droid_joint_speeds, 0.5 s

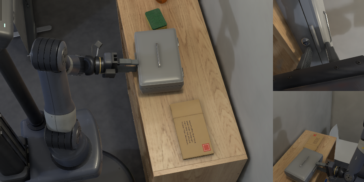R joints -71 22 127 -95 73 58, 360 225 62, 97 -9 -20, 20 -2 98, 38. Torso joints 557. Camera 270 -680 1554, 5 47 -88, 98 -18 -4

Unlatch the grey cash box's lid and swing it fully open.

[0.02, -0.31, -0.08, 0.07, -0.01, -0.40, 0.73, 0.000]
